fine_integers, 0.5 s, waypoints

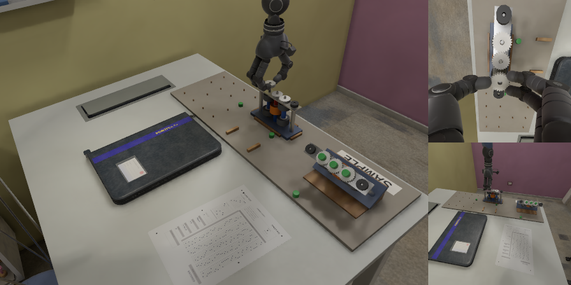R 704 -721 150, -1 1 -100, -76 65 2, 26, tips 0 -26 158, 15 22 160, -15 23 160. Base. Camera -230 -836 705, 72 25 -65, 28 -96 -7
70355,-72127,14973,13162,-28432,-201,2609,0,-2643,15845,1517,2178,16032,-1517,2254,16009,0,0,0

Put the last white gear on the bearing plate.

70388,-72150,14098,13776,-28132,-219,1151,0,-2363,15745,1517,2027,15940,-1517,1993,15913,-2,0,4
